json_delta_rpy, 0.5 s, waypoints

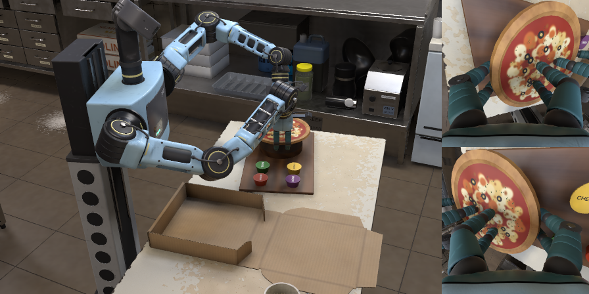R 484 150 87, -4 42 -91, 9 -90 -42, 64, tips 19 -40 131, 19 40 131, -19 40 131, -19 -40 131. L 472 267 86, 4 -42 -91, 9 -90 42, 64, tips 19 40 131, 19 -41 131, -19 -40 131, -19 40 131. Base. Camera 585 -1368 961, -17 84 -51, 98 17 -5

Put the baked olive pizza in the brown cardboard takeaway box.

{"right": {"position": {"x": -3.1, "y": 1.4, "z": 4.8}, "rotation": {"roll": 0.0, "pitch": 0.0, "yaw": 0.1}, "grip": 0.54, "thumb": {"thumb_x": 0.0, "thumb_y": -0.2, "thumb_z": 0.0}, "index": {"index_x": 0.0, "index_y": -3.7, "index_z": -1.0}, "middle": {"middle_x": 0.0, "middle_y": -4.8, "middle_z": -1.0}, "ring": {"ring_x": 0.0, "ring_y": 0.0, "ring_z": 0.1}}, "left": {"position": {"x": -2.7, "y": -0.6, "z": 6.0}, "rotation": {"roll": -0.1, "pitch": 0.2, "yaw": 0.4}, "grip": 0.53, "thumb": {"thumb_x": 0.0, "thumb_y": -0.5, "thumb_z": 0.1}, "index": {"index_x": 0.0, "index_y": 5.0, "index_z": 0.0}, "middle": {"middle_x": 0.0, "middle_y": 4.9, "middle_z": 0.0}, "ring": {"ring_x": 0.0, "ring_y": 0.3, "ring_z": -0.4}}, "base": {"forward": 0.1, "left": -0.1, "turn_left": 0.0}}
